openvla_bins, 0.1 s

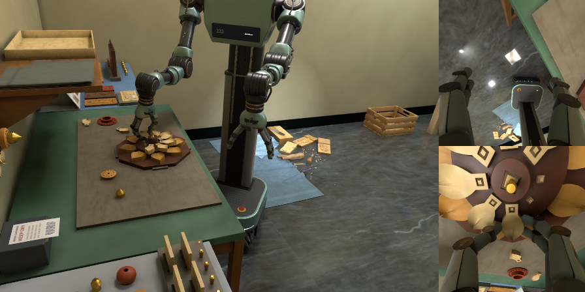R -320 -55 1463, -17 81 56, -72 29 -63, 30, tips 0 -24 145, 12 23 146, -12 23 146. L 106 12 1189, -5 88 47, -94 -20 27, 126, tips 0 75 145, 12 -74 147, -12 -74 147. Base. Camera 720, 5 -88 -47

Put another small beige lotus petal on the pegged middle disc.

128 127 127 129 128 127 31 128 128 128 128 128 128 128 128 128 128 128 128 128 128 128 255 128 128 128 128 128 128 128 128 128 128 128 128
